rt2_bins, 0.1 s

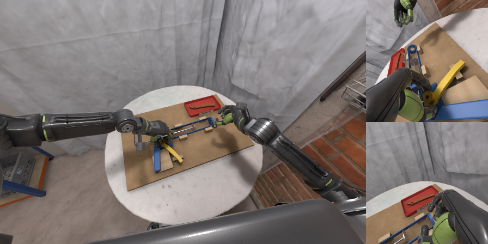R 467 -221 149, 42 62 -67, 83 -56 -1, 18, tips 17 24 106, 17 70 108, 6 44 74, -10 40 66, -22 39 59. L 429 30 63, 0 0 -100, -30 96 0, 32, tips 15 -23 124, 24 -70 126, 6 -71 125, -10 -40 66, -21 -39 60. Base. Head -9 52. Camera 96 -13 626, 61 -10 -79, -16 -99 0

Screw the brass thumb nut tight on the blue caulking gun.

0 128 128 128 128 128 128 205 128 128 128 128 128 128 128 128 128 128 128 128 128 128 128 128 127 128 128 128 151 169 128 128 128 128 128 128 128 128 128 128 128 128 128 128 128 128 128 128 128 128
